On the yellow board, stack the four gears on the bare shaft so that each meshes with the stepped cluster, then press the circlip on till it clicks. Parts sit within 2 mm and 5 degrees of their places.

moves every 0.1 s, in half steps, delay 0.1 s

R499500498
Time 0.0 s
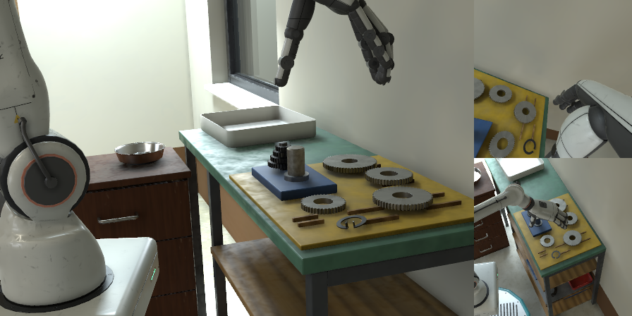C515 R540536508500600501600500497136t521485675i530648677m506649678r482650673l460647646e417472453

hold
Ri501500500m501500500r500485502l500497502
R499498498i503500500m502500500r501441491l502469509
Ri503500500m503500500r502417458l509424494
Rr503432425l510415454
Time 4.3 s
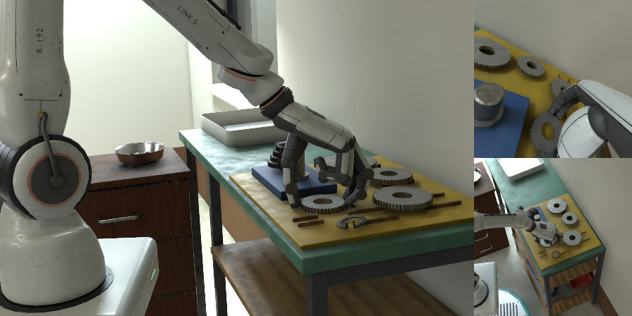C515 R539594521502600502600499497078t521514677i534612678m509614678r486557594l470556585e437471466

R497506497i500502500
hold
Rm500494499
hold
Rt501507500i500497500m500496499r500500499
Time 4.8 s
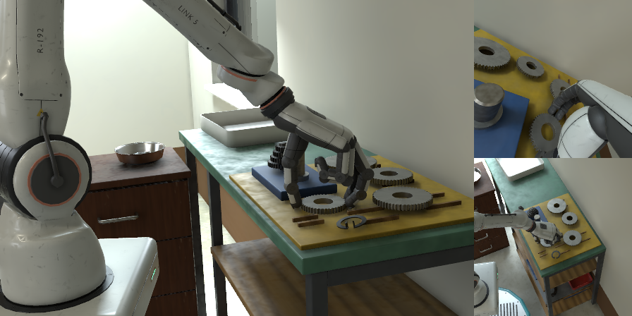C515 R539594521502600502600498497078t521513677i534614678m509612678r486557594l470556585e437471466

Rt501519499i499491499m500491498r500500496l500500497
Rt502531496i499486498m500486496l501500496
R497502497t502533495i499486498m500484496r500500496
R499494498497500499500t503534495i499485498m499483496r500500496l501501496
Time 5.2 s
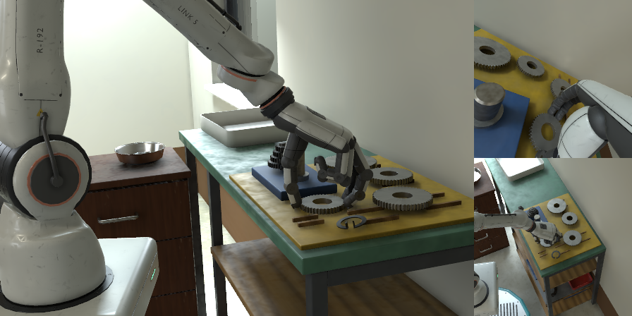C515 R539594521501600502600499498074t521516677i534611678m509611678r486557591l470556582e437471466

R501482497495500498500i498484498r500500496
R499474498495500498500t502533495r500501496l501501497
R496474495493500499500t502530495r499501496l500501497
R487482486490500498500t502531494i499483498m500483497r499501496l500501497
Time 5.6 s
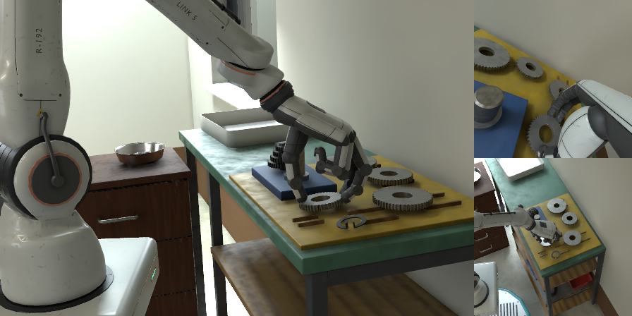C515 R538592521501600500600499498060t521524676i533607678m508605677r486557586l470557578e436471465

R480486478490500498500r499501496l500501497
R474490470490500498500t503532493i499484497r500501497l500501497
R474494470490500498500t503527495i499489498m500488497r500502498
R476500473493500499500t502519497i499493498m500492498r500502498l500501498
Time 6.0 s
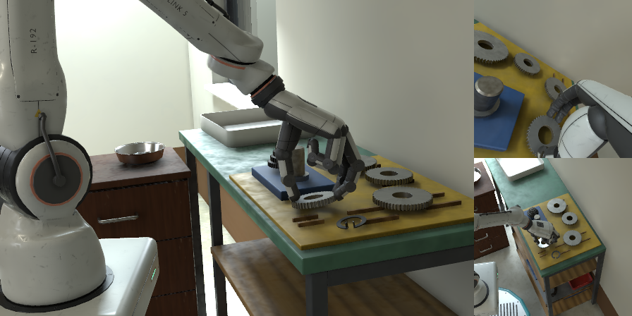C515 R535589517503600492600497498059t521523677i534604678m508603677r486558581l469558574e432471463

R483506481494500501500t502514498i499496499m500495499
R491512489t502511498i499497499m500496499r499502499
R497514497t501508499i499498500m500497500
R499508498t501506500l500500501
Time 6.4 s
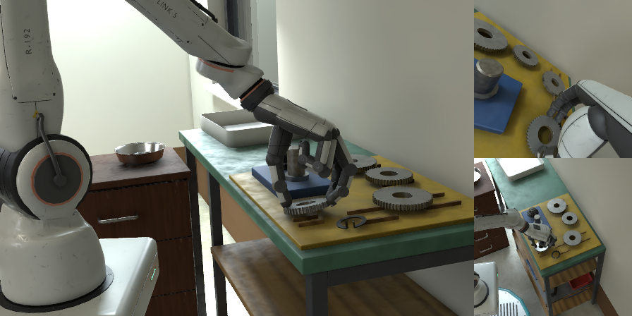C515 R531591512504599488600496498060t521523677i534605678m509604678r486560579l469559572e430470461

Rt501511499i500496500m500495499r500500501
Rt502517498i499493499m500492498
Rt502516498
R498506496t501511498i499495499m500495498r500500499
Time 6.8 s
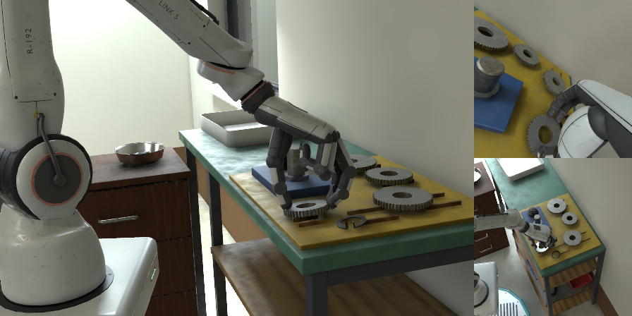C515 R531591512503599488600497498060t521523677i534605678m509604678r486561580l468559573e431470461

Rt500503500i500499500m500498500
Rt500499500i500501500m500501500r500500499
Rt500498500i500502500m500502500r500501500
Rt500497500i500502500m500502500r500501500
Rt500496500i500503500m500503500r499500500
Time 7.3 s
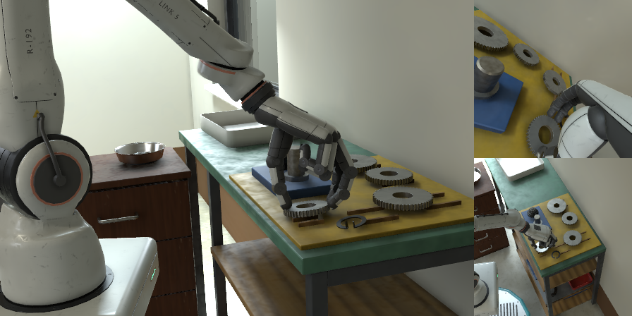C515 R531591512503599488600497498062t521523676i534606678m509605679r486561580l468559573e431470462

Rt501492500i500507500m500508500r500499502l500499502
Rt501486501i500512500m500513500r500498506l501497504
Rt501479500i500514500m500515500r500498505l501497508
Rt501480500r500496506l501499505
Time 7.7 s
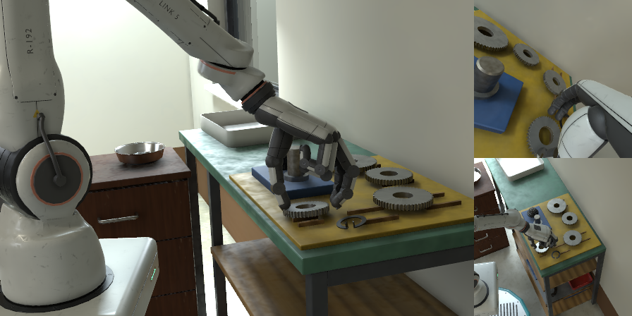C515 R531591512503599488600497498071t521520676i534612678m509612678r486560582l468559574e431470462

Rt500490499m500505499r500497505l501500504
Rt500504500r500498504l501500502
Rt500508500r500500503l501500502
Rt500507500r500500503l500500502
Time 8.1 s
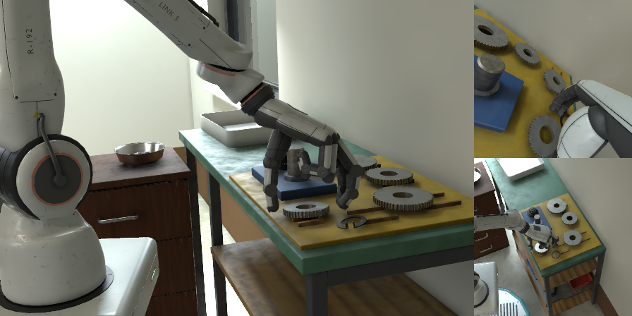C515 R531592512503599488600496498102t522501676i534624678m509624678r486556590l469556581e431471462

R497498499t499504500r500501502l500500502
R493496499r500501502
R491492499l501499501
Rl501499501
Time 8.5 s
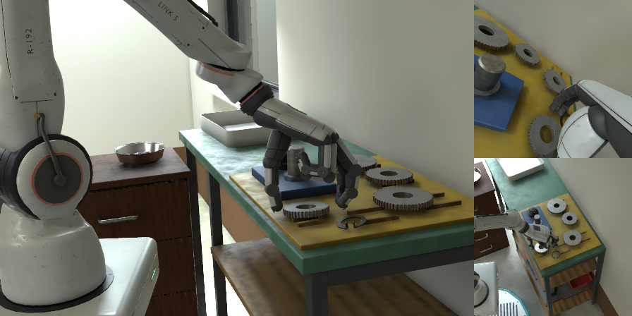C515 R530592512503599488600496498095t521508676i534624678m509625678r486556593l469556584e430470461

hold
hold
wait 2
R498498496
hold
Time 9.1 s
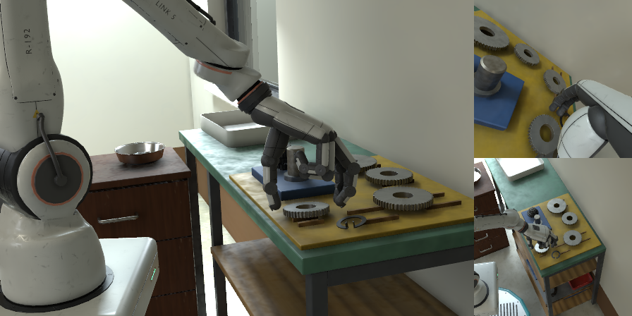C515 R530591512503599488600496498095t521508676i534624678m509625678r486557594l470555585e430470461

hold
hold
R499500498500496500500
R498500496500494500500
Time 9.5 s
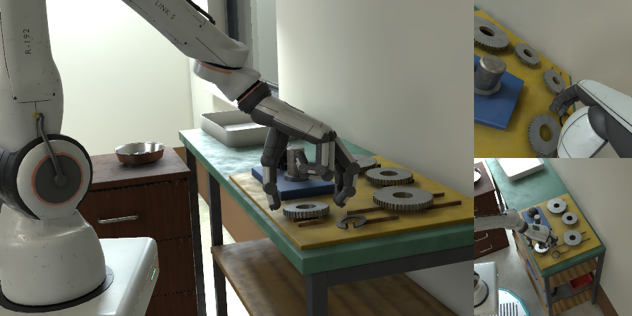C515 R530591512503599488600496498095t521508676i534624678m509625678r486557594l470555585e430470460

R498500494500492500500
R498502496501492502500
R498502496501492502500
R498502496500492500500
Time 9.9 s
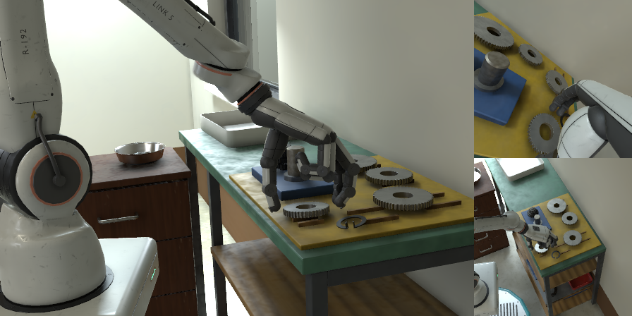C515 R530592512503599488600497504095t521508676i534624678m509625678r486557594l470555585e429470460

R498508496502494499500
R498516496
R498512496500498500500
hold
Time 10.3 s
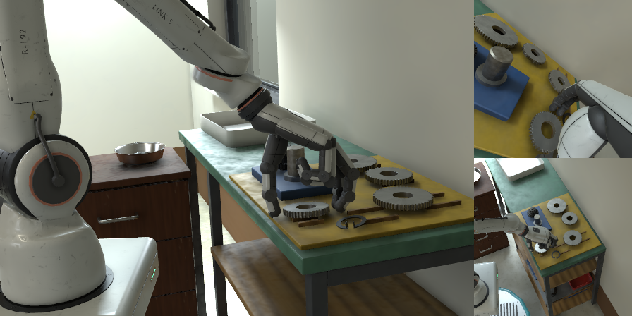C515 R529594511504599488600497508095t521508676i534624678m509625678r486557594l470555585e429470460

hold
Rt500504500i500498500m500497500
Rt500509500i500493500m500492500
Rt500513500i500489500m500488500
Rt500501500i500489500m500488500
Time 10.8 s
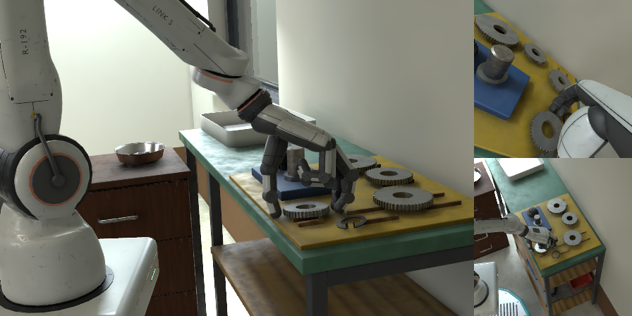C515 R529594511504599488600497508090t521510676i534622678m509621678r486557594l470555585e429470460

Ri500489500m500488500
Rt500502500i500501500m500501500
Rt501514500i500497499m500498499r500501498l500500498
Rt502526499i499492499m500494498r500500496l501500496
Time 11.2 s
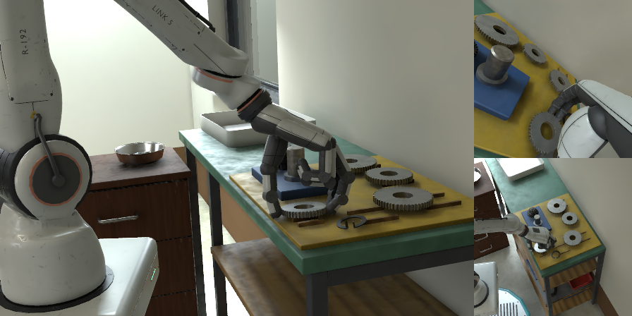C515 R529594511504599488600497508080t521510676i534613678m509609678r486557594l470555585e429470460

R500496500t502535496i499487498m500487497r500500496l501501496
R503482503r500500496l501501496
R507462510t502536494i499486498m500488497r500500496l501501496
R505444526503496501500t502534495i498483498m500485497r500501496
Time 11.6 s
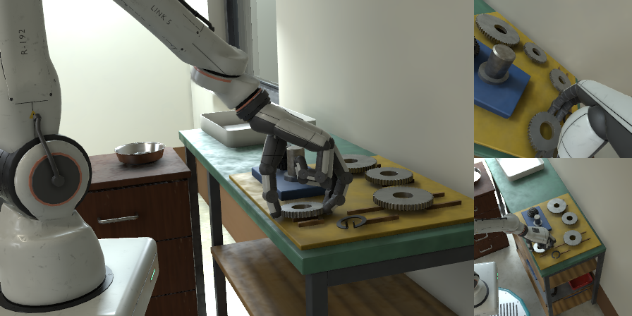C515 R529593511504599488600497508072t521516677i534611678m509607677r486557589l470556580e428471459

R499438544505492502500t502532495i498482498r500501496l500501497
R499430559507490501500i498481497r500501496l500501497
R500428572508488503500r499501496l500501497
R502438580509486505500
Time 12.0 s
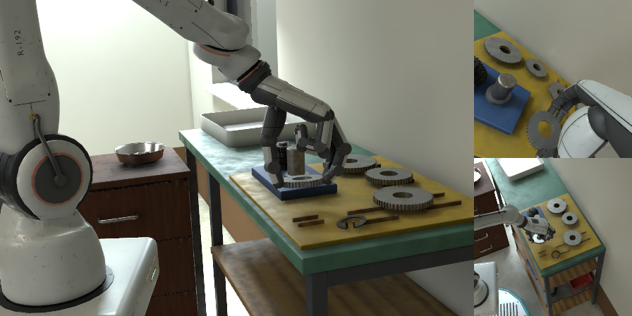C515 R529581520504600491599497513070t521518676i534612678m509606677r486558584l470558576e425471457

R500454587511486504500r499502498l500501498
R499474590510486502500
R501488589510488502500
R500498572508490503500r500502498l500501499
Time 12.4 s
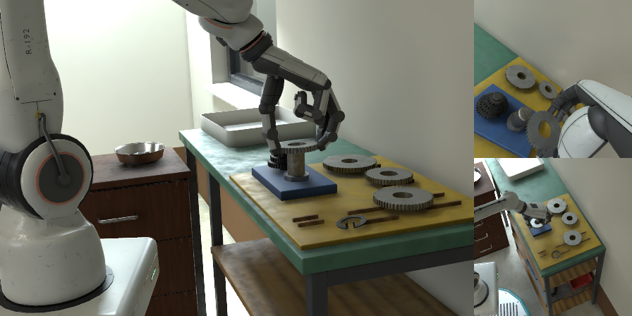C515 R529571540502600497597499523070t521518677i534612678m509606677r486559581l469559573e430470461

R500500550507494501500
R499498524
R501496506
hold
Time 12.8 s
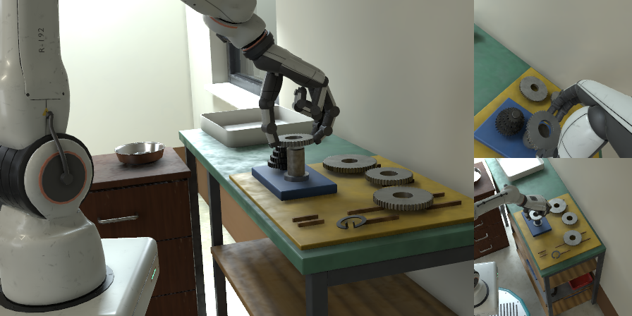C515 R529571551500600500596500528070t521518677i534612678m509606677r486561579l469560572e434471466

hold
R502502490505498502500
R505506487509498505500
R504512489
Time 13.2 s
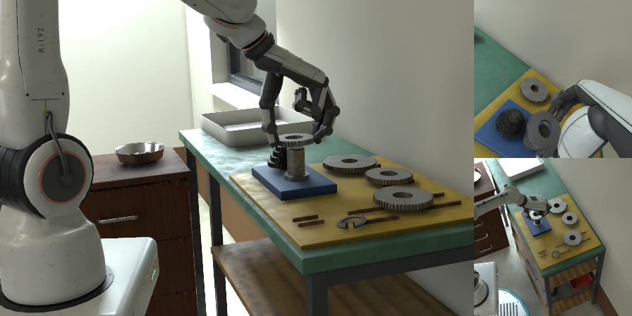C515 R530571551500600502596499528070t521518677i534612678m509606677r486561579l469560572e434471465

R500520496
R499532498
R499540498
R497544499
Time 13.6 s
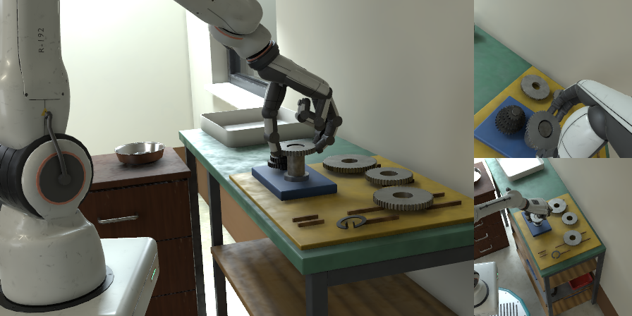C515 R530577551498600504596500529070t521518677i534612678m509606677r486561579l469560572e435471466

R497544497
R499532498
R499522498t504532495m500486496
R499506498
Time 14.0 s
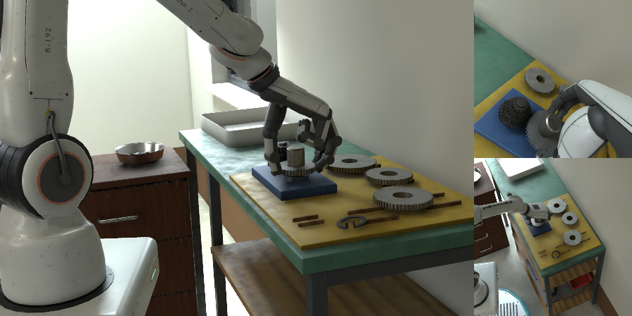C515 R530587551498600504596501529070t521518677i534612678m509606677r486561579l469560572e439471470

R497500497
hold
R499498498
R499500498t501524497i498486498m500490497
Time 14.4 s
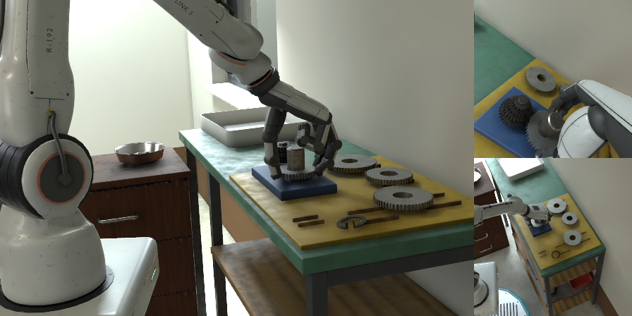C515 R530588551498600505596500529070t522518677i534612678m509606677r486561579l469560572e439472470

R499498498t500508500i499495500m500496500
R499496498t500499500i500501500m500501500
R499494498t500499500i500501500m500501500
R499490498t500499500i500502500m500502500
R499472498500500500500t500499500i500502500m500502500
R504452498t500496500i500505500m500507500r500499502l500499502
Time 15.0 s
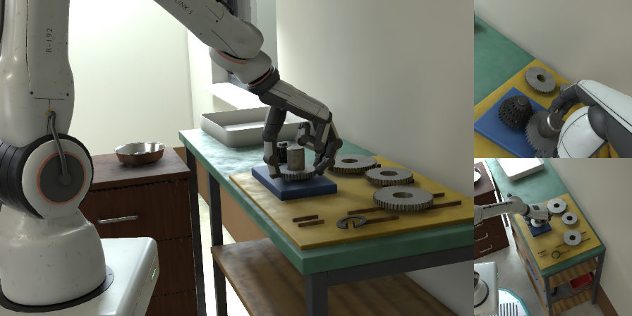C515 R530587551498600505596500529075t522515677i534614678m509608677r486561579l469560572e439471470

R522432499500504500500t500491500i500510500m500515500l501496504
R543428499497510499500t499487500i500514500m500519500r500497508l500499506
R572450502497516499500t499491500m500515500r500498506l501499506
R596484500497518499500r500496506l501499504
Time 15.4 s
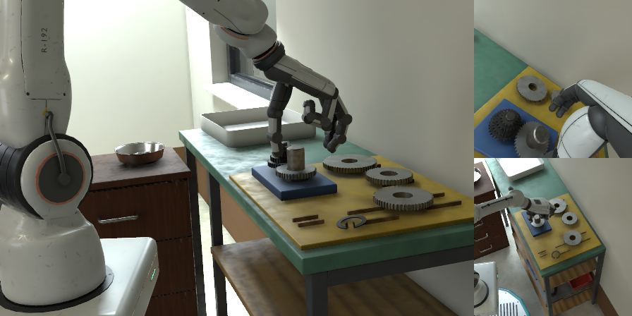C515 R535574551499600504597500525097t522506677i534625678m509623678r486559583l469557576e437471468

R608512499497520499500r500498505l501500503
R602532500497522497500l501500502
R594546501498522494500t500501500r500500503l500500502
R587550500498520494500r500501502l500500502
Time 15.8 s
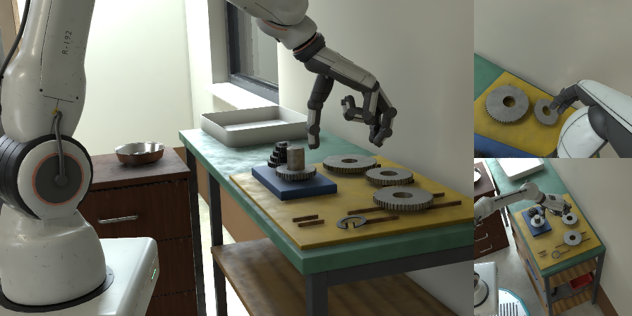C515 R557575551499600502599501510107t521502677i534630678m509631678r486556591l469557581e451475479

R567542499498514494500r500501502l500500502
R548530499499510494500r500501502
R525514498500506496500l501499501
Rl501499501
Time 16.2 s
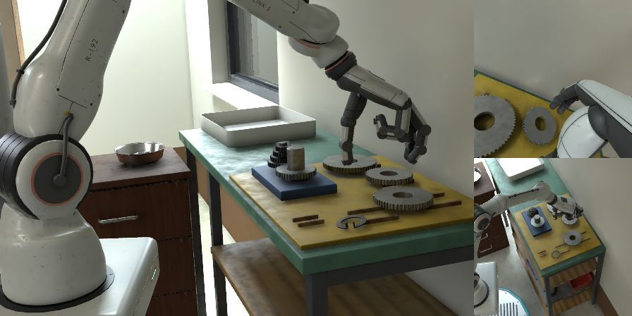C515 R572584551501600500600499498107t521502677i534630678m509631678r486557593l469557583e463482487

R499498498
hold
R500502500
R509512505
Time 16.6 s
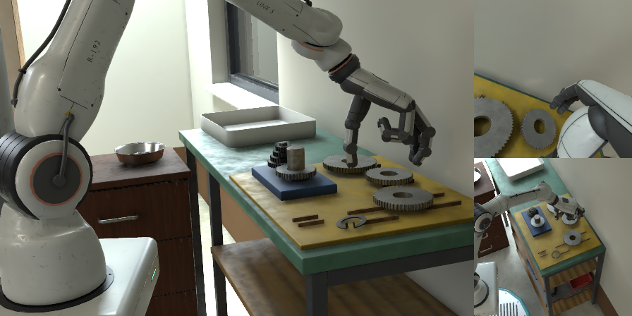C515 R574584551502600500600498498107t521502677i534630678m509631678r486557594l470556584e464482488

R517524508
R517530508501500502500
R511528504
R503526501
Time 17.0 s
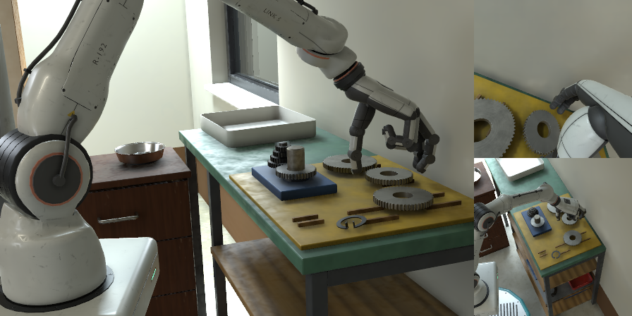C515 R577589553501600500600499498107t521502677i534630678m509631678r486557594l470556584e468485490

R500522500
R498512501
hold
hold
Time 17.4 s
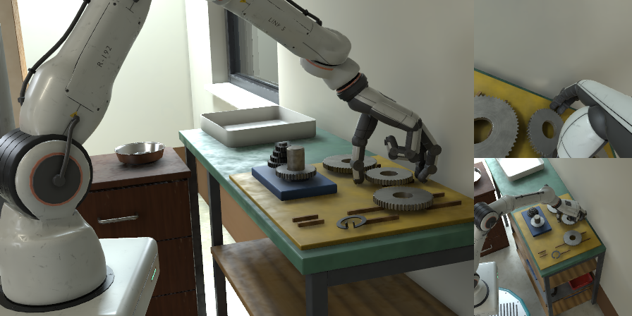C515 R578594553501600501600499498107t521502677i534630678m509630677r486557594l470556584e470487492

hold
Rt500505500i499494500m500494501
Rt500510500i499489500m500488501
Rt500511500i500488500m500488500
R497500497t500511500i500488500m500488500
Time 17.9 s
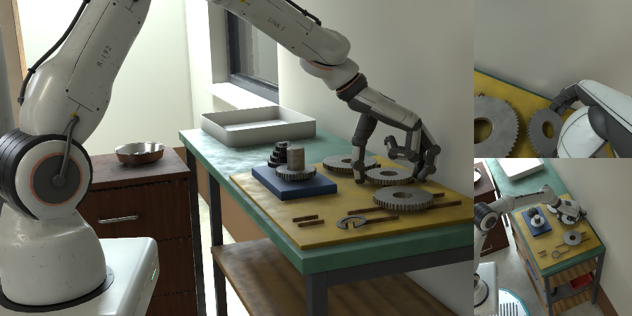C515 R578594553501600501600499498097t521507677i533624678m509627678r486557594l470556584e470487492

Rt500499500i501500500m500499500
Rt501510500i499496500m500495499r500500498l500500499
Rt501523499i499490499m500490498r500500496l500500496
Rt502533497i498484499m500485497r500500496l501501496
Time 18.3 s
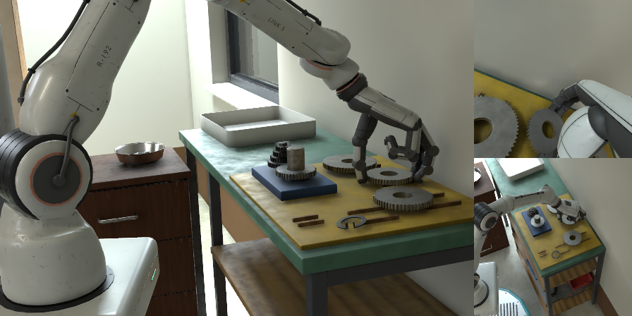C515 R578594553501600501600499498089t521510677i534619678m509622678r486557594l470556584e470487492

R497492497t502530497r500500496l501501496
R493476499t502532496i498479498m500485498r500500496l501501497
R480456500t502531496r500500496l501501497
R464440498502500499500r500501496l500501497
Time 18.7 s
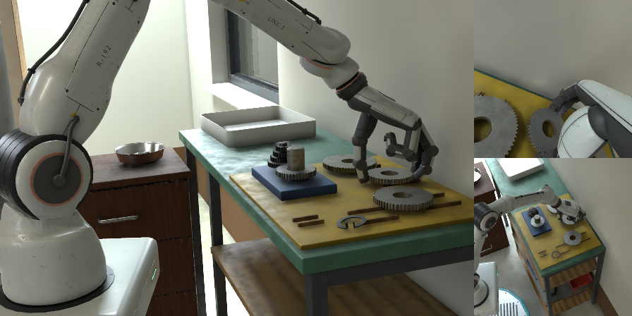C515 R577593553501600501600499497084t521514677i534620678m508619677r486557588l470557579e469486491

R446434497r500501496l500501497
R435428495
R427428497r499501496l500501497
R420432495
